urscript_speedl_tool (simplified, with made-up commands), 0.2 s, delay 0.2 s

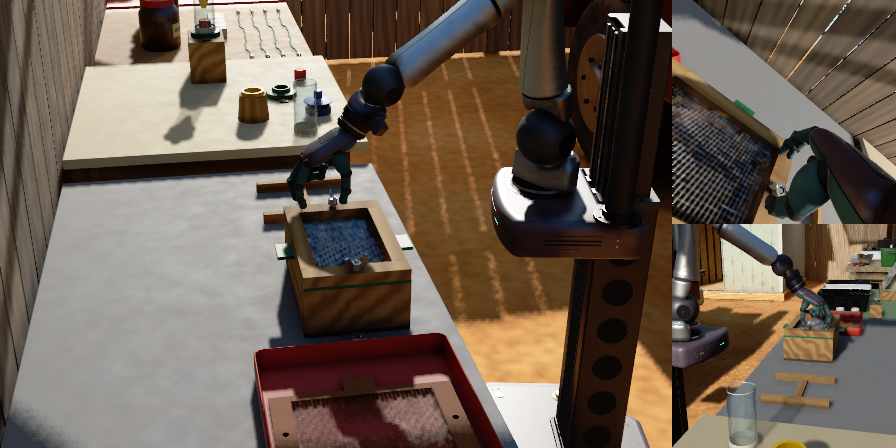R -27 732 1618, 0 100 1, -99 0 -15, 60, tips 15 9 124, 24 84 125, 7 84 125, -10 40 66, -21 39 60. Base. Camera 870, 0 44 90, 100 0 0

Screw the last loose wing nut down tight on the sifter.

speedl(in_tool([-0.059, 0.076, -0.002, 0.00, 0.00, 0.00]), a=5)
rq_move(95)
set_thumb([0.000, 0.000, 0.000])
set_index([0.000, 0.000, 0.000])
set_middle([0.000, 0.000, 0.000])
set_ring([0.000, 0.000, 0.000])
set_little([0.000, 0.000, 0.000])
set_base([0.000, 0.000, 0.00])
